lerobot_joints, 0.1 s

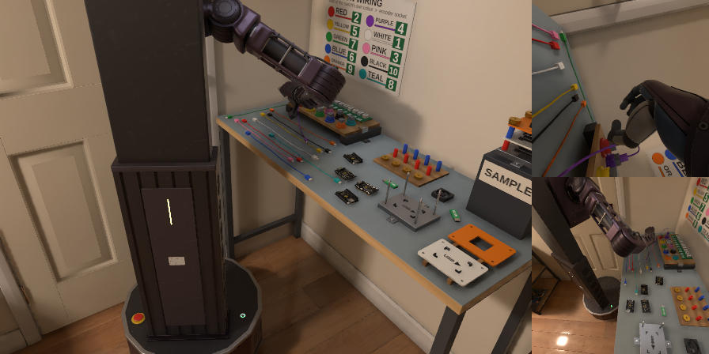R joints -44 55 13 106 7 16 8, 381 -368 894, 74 -12 -66, 56 65 51, 12, tips 14 22 90, 15 57 92, 5 37 63, -8 34 55, -18 33 50. Torso joints 727. Base. Camera -1053 -221 1446, 85 -4 -53, -4 -100 1
{"j1.pos": -44.1, "j2.pos": 55.0, "j3.pos": 13.2, "j4.pos": 105.5, "j5.pos": 6.6, "j6.pos": 15.9, "j7.pos": 8.4, "grip.pos": 15, "thumb_x.pos": 14.4, "thumb_y.pos": 22.3, "thumb_z.pos": 90.4, "index_x.pos": 14.7, "index_y.pos": 56.5, "index_z.pos": 91.5, "middle_x.pos": 5.3, "middle_y.pos": 36.8, "middle_z.pos": 62.6, "ring_x.pos": -8.3, "ring_y.pos": 34.2, "ring_z.pos": 55.2, "little_x.pos": -18.1, "little_y.pos": 33.1, "little_z.pos": 50.1, "t1.pos": 727.0, "forward.pos": 0.0, "left.pos": 0.0, "turn_left.pos": 0.0}

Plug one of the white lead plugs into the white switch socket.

{"j1.pos": -38.6, "j2.pos": 60.6, "j3.pos": 4.4, "j4.pos": 101.8, "j5.pos": 1.8, "j6.pos": 23.1, "j7.pos": 5.9, "grip.pos": 15, "thumb_x.pos": 14.4, "thumb_y.pos": 21.8, "thumb_z.pos": 90.5, "index_x.pos": 14.7, "index_y.pos": 56.6, "index_z.pos": 91.5, "middle_x.pos": 5.3, "middle_y.pos": 36.8, "middle_z.pos": 62.7, "ring_x.pos": -8.4, "ring_y.pos": 34.3, "ring_z.pos": 55.2, "little_x.pos": -17.9, "little_y.pos": 33.1, "little_z.pos": 50.2, "t1.pos": 727.0, "forward.pos": 0.0, "left.pos": 0.0, "turn_left.pos": 0.0}
